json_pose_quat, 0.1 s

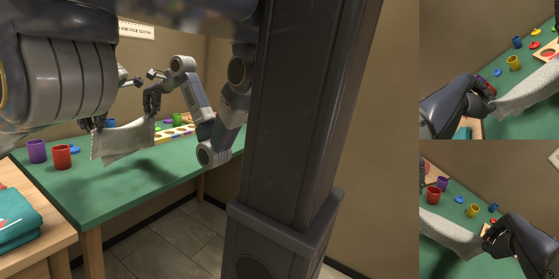R 519 -234 205, 17 4 -98, 99 0 17, 4, tips 15 35 125, 22 54 126, 4 55 125, -12 47 122, -28 49 110. L 522 -32 183, 18 -5 -98, -98 0 -18, 3, tips 15 -36 125, 21 -54 126, 4 -54 126, -13 -48 122, -28 -50 110. Base. Camera -200 303 417, 58 -74 -33, -77 -63 7
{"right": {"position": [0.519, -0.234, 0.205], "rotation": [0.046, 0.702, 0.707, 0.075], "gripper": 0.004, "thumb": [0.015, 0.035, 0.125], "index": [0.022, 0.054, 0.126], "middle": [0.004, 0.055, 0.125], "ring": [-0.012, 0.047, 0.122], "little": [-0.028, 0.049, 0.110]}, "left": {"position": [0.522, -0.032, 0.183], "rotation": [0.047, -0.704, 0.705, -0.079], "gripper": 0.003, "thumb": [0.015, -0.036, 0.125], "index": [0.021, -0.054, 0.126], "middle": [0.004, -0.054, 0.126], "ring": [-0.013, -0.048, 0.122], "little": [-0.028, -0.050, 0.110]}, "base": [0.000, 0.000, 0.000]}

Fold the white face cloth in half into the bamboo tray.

{"right": {"position": [0.519, -0.236, 0.204], "rotation": [0.045, 0.702, 0.706, 0.076], "gripper": 0.000, "thumb": [0.015, 0.039, 0.124], "index": [0.021, 0.050, 0.125], "middle": [0.004, 0.053, 0.125], "ring": [-0.012, 0.048, 0.122]}, "left": {"position": [0.522, -0.033, 0.183], "rotation": [0.048, -0.704, 0.705, -0.077], "gripper": 0.000, "thumb": [0.015, -0.038, 0.124], "index": [0.021, -0.053, 0.125], "middle": [0.004, -0.054, 0.125]}, "base": [0.003, -0.017, 0.000]}
